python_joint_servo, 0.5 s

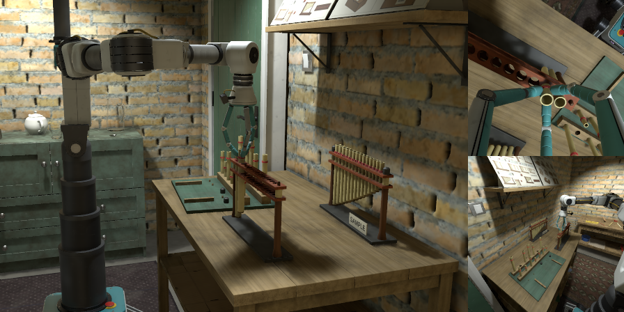R joints 100 74 -98 116 94 -89 -51, 491 -395 1030, 0 3 -100, -5 100 3, 14, tips 0 -12 199, 11 7 200, -12 8 199. Torso joints 411. Base. Camera 66 -1854 1333, 26 94 -20, 96 -26 1
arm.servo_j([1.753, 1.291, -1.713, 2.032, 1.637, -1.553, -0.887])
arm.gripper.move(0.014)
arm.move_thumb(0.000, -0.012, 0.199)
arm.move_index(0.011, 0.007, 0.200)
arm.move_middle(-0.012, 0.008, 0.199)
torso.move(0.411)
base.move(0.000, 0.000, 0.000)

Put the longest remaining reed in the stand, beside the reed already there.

arm.servo_j([1.728, 1.297, -1.722, 2.040, 1.614, -1.521, -0.885])
arm.gripper.move(0.021)
arm.move_thumb(0.000, -0.015, 0.199)
arm.move_index(0.015, 0.009, 0.200)
arm.move_middle(-0.016, 0.009, 0.199)
